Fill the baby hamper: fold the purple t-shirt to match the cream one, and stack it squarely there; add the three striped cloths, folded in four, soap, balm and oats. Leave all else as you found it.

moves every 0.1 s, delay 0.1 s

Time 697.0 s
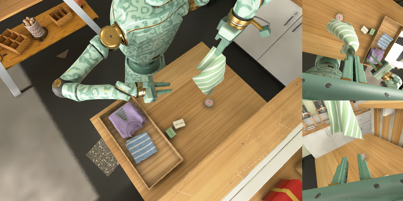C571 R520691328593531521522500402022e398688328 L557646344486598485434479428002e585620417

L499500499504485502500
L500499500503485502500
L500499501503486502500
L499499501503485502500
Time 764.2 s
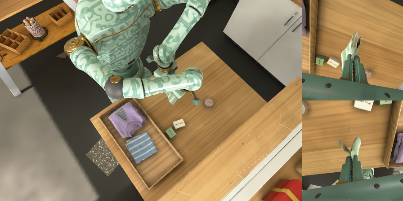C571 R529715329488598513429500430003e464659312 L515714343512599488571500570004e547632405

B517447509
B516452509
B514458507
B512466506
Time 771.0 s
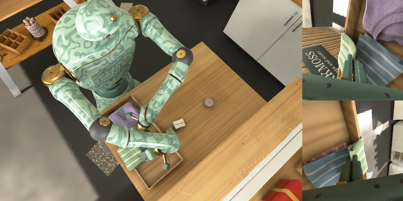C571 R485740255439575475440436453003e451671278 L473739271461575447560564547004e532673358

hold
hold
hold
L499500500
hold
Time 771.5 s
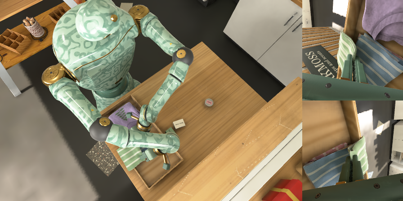C571 R485740255440576475440436452003e451672278 L473739271461575447560564547004e532673358

hold
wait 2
R503500503 L503500503
R507501506 L507501506
R510502508 L510502509
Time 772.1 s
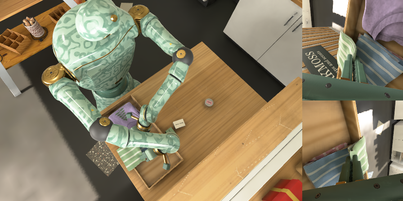C571 R486740255440576475439436453003e452672278 L473739271461575447560564547004e532674358

R512502509499500500500 L511503510
R512503509 L511504510
R511504509 L511504510
R510504508499499501500 L510504509500500501500
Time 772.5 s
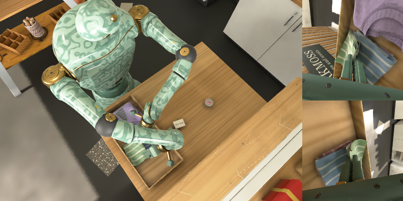C571 R491742259439575475440436453003e457675284 L478741275461575447560564547004e537674363

R509505508 L509505508
R508505507 L508505508
R508505505499500501500 L507505507499500501500
R507506505 L505506506
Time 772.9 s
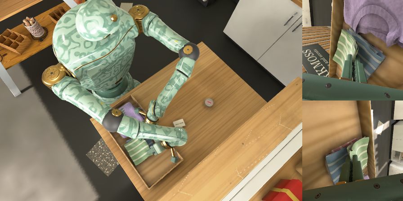C571 R495744262439575474441435453003e461678288 L482743278461575447560565547004e540675365

R506507506 L505507506499500501500
R505506504498499500500 L504506505
R504504503 L504505504500501501500
R502502502499500501500
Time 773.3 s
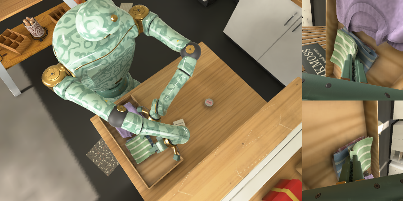C571 R497747264438574473441433454003e464683293 L484745280460574446559566546004e542677368

L500501501500500501500
L499500501
R500499500
hold
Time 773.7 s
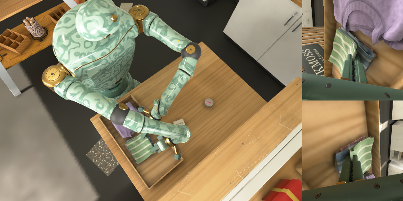C571 R498747265437573472442433454003e465685296 L485746281459573446558567546004e543679368

hold
R500499500500500500510 L499498501500500500510
R500498500500500500512
L500497501
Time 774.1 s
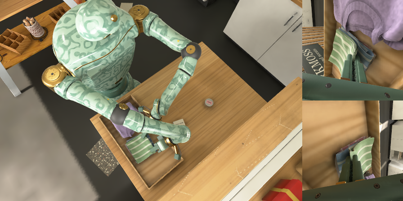C571 R498747265437573472442433454010e465685296 L485746281459573446558567546007e543678369

R500497501500500500507 L500497501499500500508
R500497501 L500497501
R500496501501500499500 L500496501500500499500
R501496502 L501495501
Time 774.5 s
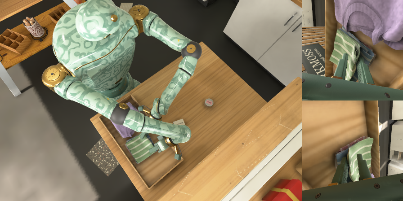C571 R498746265437573472442433454022e465685296 L485745281459573445558567546022e543678369

R502495502501500499500 L502495502501500499500
R504494504501500499500 L504494504501500499500
R505492505501500498500 L505492505501500498500
R506491506 L506491505501500498500
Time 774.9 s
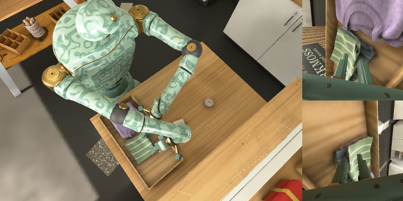C571 R499745265438574474441434453022e465683296 L486743282460574446559566546022e544676370

R507491506501500499500 L507491506
R508490507501500499500 L507490507501500499500
R507489507502500498506 L509488508502500498505
R508486507504500494500 L511485512504500495500
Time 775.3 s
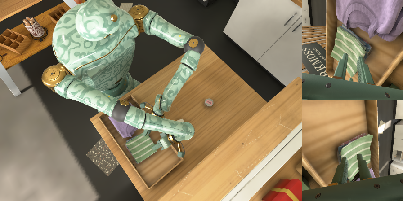C571 R502741268440576475440436452022e467682299 L489740284462576447561564547022e545672372

R509484508507500490503e490480480 L514482517506500493508
R510480508509501488500e486479477 L516478522507500491500
R510478509510501488504 L517477525508500491503
R509480509510500488500 L516479524508500491500
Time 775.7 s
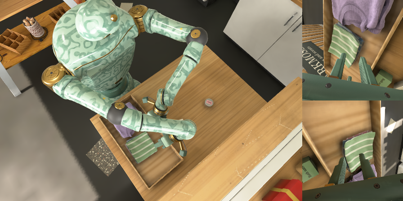C571 R506734271450585482432449447031e464675293 L495732291469583453566554552031e546662377

R508484507508500489500 L513483520507500491500
R504491504505500493500 L507491512505500494500
hold
hold
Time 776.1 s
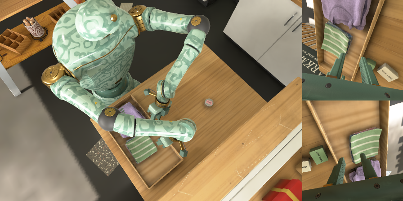C571 R510728274463592492426465442035e459669286 L501725299479590461572541556034e546652381

L500499500
R500500500501499500503 L501499501500500499504
R502500502502495499500 L507499505501499498500e499493503
R504500504502490498500 L514500509501498496503
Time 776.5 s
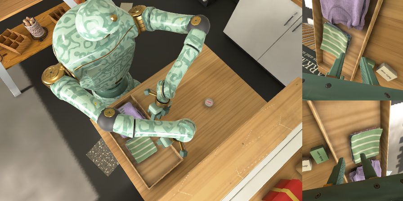C571 R510728274463593493426466442038e458669286 L501726299480590461572541556039e546652381

R506500506502488497500 L519500513502498495500
R507500507503488497504 L523499516502497495503
R508501508503487497500 L527500519502497496500
R509502509503487497503 L530500520502498496504
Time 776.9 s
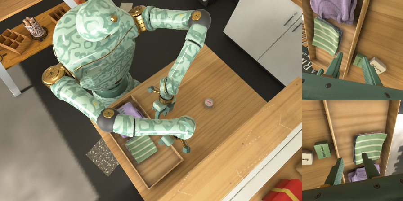C571 R512728276467594491436471429042e458669286 L509726304487592463572535560045e547649386

R510502509503488497500 L531500521502498495500
R510501510503488496500 L532500521502498495503
R510501511503487496500 L532500521502498495500
R511502510503487497505 L532500521503497495503
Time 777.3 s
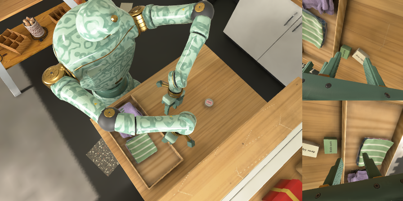C571 R517729280474596490449477417045e459669286 L523726313494593465573529563052e550647396

R511502510503488497500 L531500519502497495500
R510502510503488497500 L529501517502498495503
R510503510503487497500 L528502516502498495500
R510504511503487497504 L529503515502498495503e506508515
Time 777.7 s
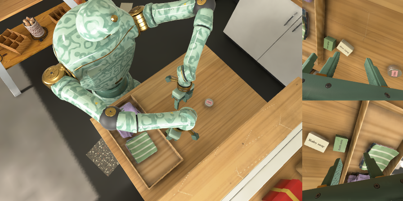C571 R521730284480597490465483408050e460670288 L536726321501595467572522566058e552647404

R511505512503487497500 L530506514502498496500e509516516
R512507513504487497503 L532508513502498496503e508516514
R512508513504487497500 L532510512502498496500e506513511
R513508512503487496500 L533511511502497495503e506514510
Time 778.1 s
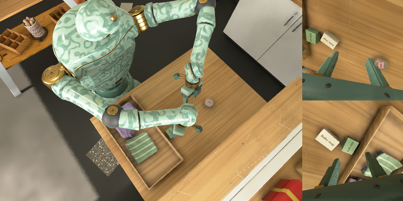C571 R526733289485599491483489402057e462672290 L549729327508595470571515568064e555652411

R512509513503487496500 L533513511501497495500
R512510513503487497504 L532514510501498495503
R512508512503487497500 L530513509502498496500
R511508512503487496500 L528512509502498496503e504516503
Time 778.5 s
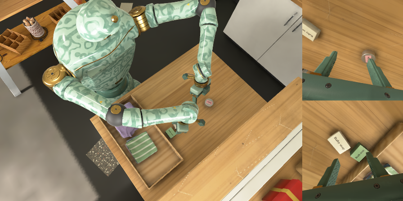C571 R532737294491599494502494400061e464675293 L564735331515595472570509571070e557657415

R509508511503488496500 L526512508502498495500
R508507510503488497505 L523511507501498495500
R507506508504487497500 L518508505501498496500
R506503506503487497500 L515505504501498496500
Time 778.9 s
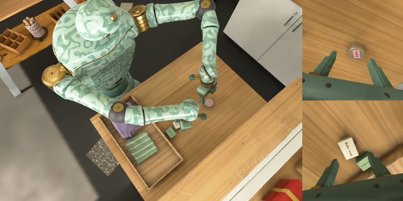C571 R536741299497600497520498402066e465678296 L575740335522595476568503573073e559662416

R503501503502492498500 L507502502501499497500
L502500501501499498503
L500499500500500499500
hold
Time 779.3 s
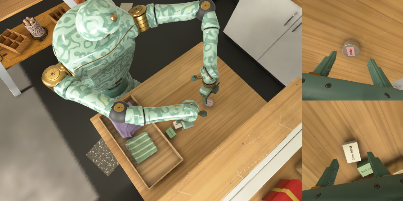C571 R538742300500600501532501405066e465679296 L579742335526594478566499575076e559663415

L499499501
hold
hold
hold
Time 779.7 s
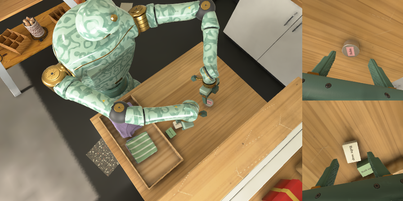C571 R538742300500600501532501405066e465679296 L579741336526594477567500574076e559663416

R499508502500500500497
R498518502499500499496
R498523502
R499523501
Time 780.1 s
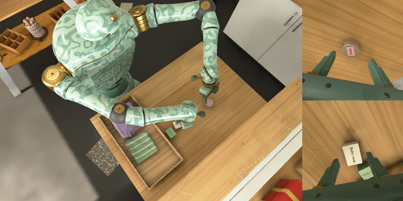C571 R537747301500600500532500405062e465681296 L579742336526594477567500574076e559663416

R500520502500499500500
R500516501
R500512500
R499509501500500500497
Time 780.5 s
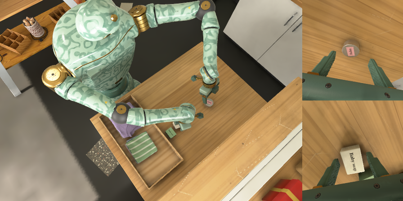C571 R537755301500600500533500406062e466687297 L579741336526594477567500574076e559663416

hold
R500501500
R500499500500500500493
hold
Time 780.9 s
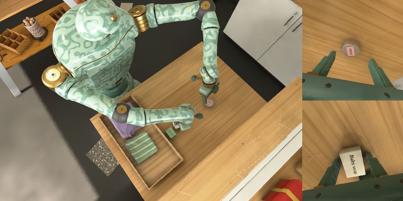C571 R537757301500600500533500406052e466688298 L579741336526594477567500574076e559663416

R499499500
R499499500500500499491
hold
hold
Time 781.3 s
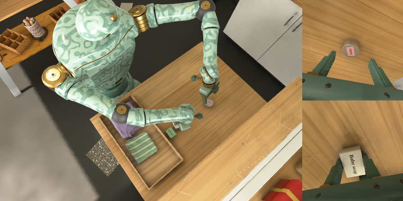C571 R537757301501600500533500406043e465688297 L579741336526594477567500574076e559663416

hold
R500500501500500500492
hold
hold
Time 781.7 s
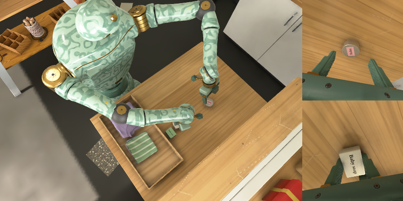C571 R537757301501600500533500406041e465688297 L579741336526594477567500574076e559663416

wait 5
R499490500500500501500
R499481500
R499475499
R499475498
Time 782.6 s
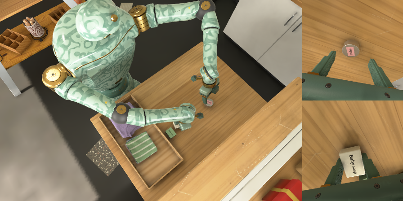C571 R537753301500600500533500406041e466686297 L579742336526594477567500574076e559663416

R497478492500498500500
R493483486500495500500
R488486477500495501500
R485487470500495501500
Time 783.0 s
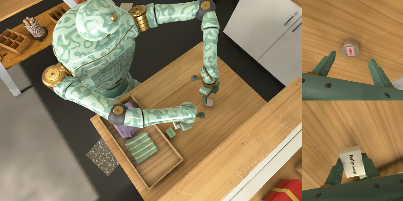C571 R536745298500600500536500407041e464680293 L579742336526594477567500574076e559663416

R484490466500495500500
R483493465500495500500
R481496465500495500500
R481498465500495500500e482501479
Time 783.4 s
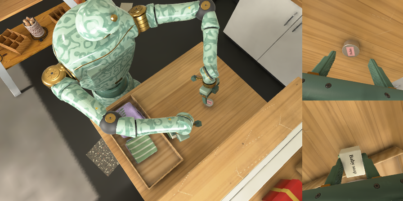C571 R529740284500600500543500410041e457677284 L579741336526594477567500574076e559663416

R480499463500495500500
R479500461500494500500
R479499462500494500500
R478499464500495500500
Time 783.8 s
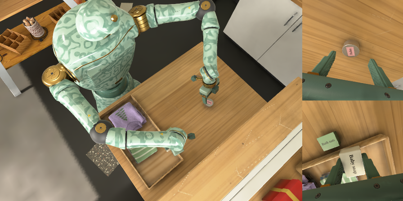C571 R521740268500600500551500414041e449677275 L579742336526594477567500574076e559663416

R478500467499495501500
R478500470499495501500
R478501475500496500500
R478502478
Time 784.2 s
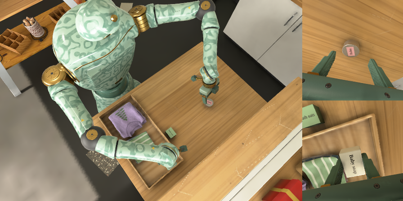C571 R511741252499600499558500418041e440676268 L579742336526594477567500574076e559663416

R478504480500499500500
R479505481500499500500
R480506482500498500500
R481505484500498500500
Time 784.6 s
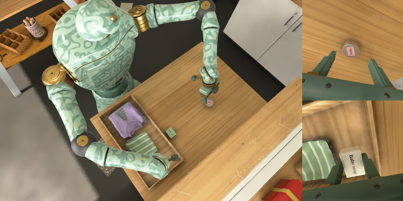C571 R502743243500600500560500420041e432677263 L579741336526594477567500574076e559663416

R485504487
R489503491500499500500
R493502495
hold
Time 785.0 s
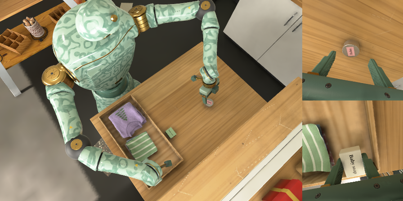C571 R496745238500600500561500421041e428678261 L579741336526594477567500574076e559663416

hold
hold
R500500500
R499502499
R498504499
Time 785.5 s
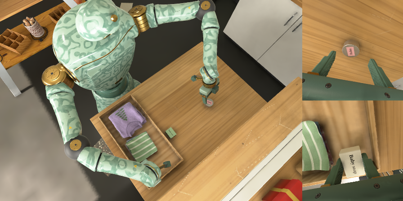C571 R496745238500600500561500421041e428678261 L579741336526594477567500574076e559663416

R498505498
R498504498
R499504499500499500500
R499504499
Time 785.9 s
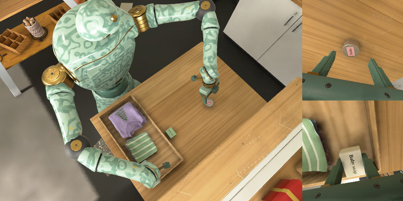C571 R495748237500600500562500421041e428680261 L579741336526594477567500574076e559663416

R499504499
R498504499
R498505499
R499505499
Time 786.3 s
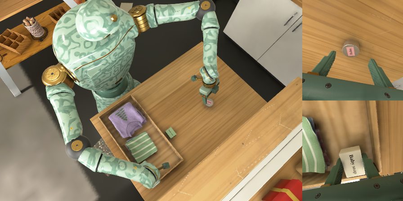C571 R495750236500600500562500422041e428681261 L579741336526594477567500574076e559663416

R500505500
R500505501
R499504501
R499504500
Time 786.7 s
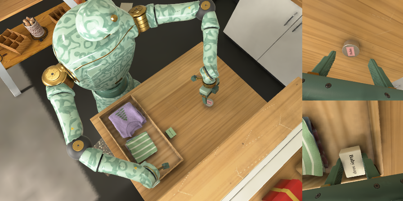C571 R495752236499600500562500422041e428682261 L579741336526594477567500574076e559663416

R500505500
R500505500
R500505501
R499504501
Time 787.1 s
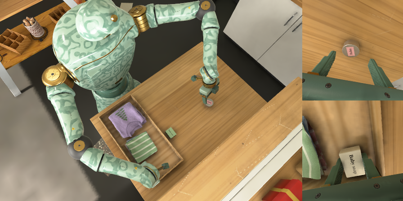C571 R495755236499600500562500422041e429683262 L579742336526594477567500574076e559663416

R499504500
R500503500
R499499500
hold
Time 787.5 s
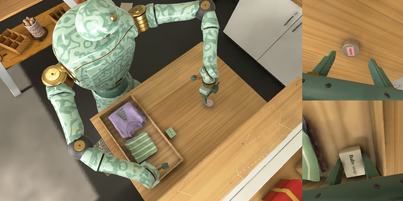C571 R495756236500600500562500422041e429684262 L579741336526594477567500574076e559663416

hold
hold
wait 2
R500499500500500500510
R500499500500500499513
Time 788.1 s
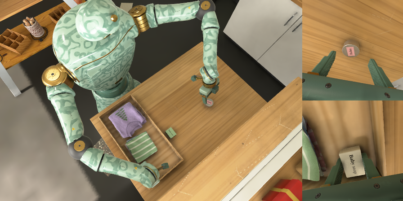C571 R494756236500600500562500422041e429684262 L579741336526594477567500574076e559663416

hold
hold
R500494501
R500488501
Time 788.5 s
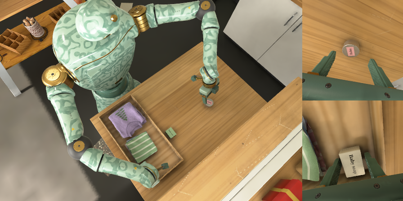C571 R495756236500600500562500422054e428684262 L579741336526594477567500574076e559663416

R499481500
R498476500
R499474500
R498474501500500500503
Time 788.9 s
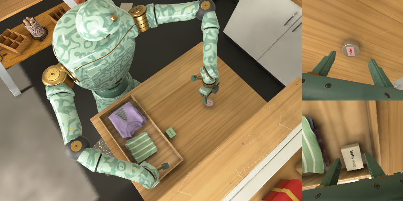C571 R494749236501600500562500422054e427680261 L579741336526594477567500574076e559663416

R489476501
R478478500500500500503
R466481500
R458485502500500500503
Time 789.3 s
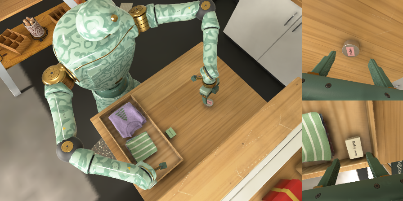C571 R488737236501600499562499422060e417672257 L579742336526594477567500574076e559663416

R453490505
R451494507501500501503
R455497508
R462498508
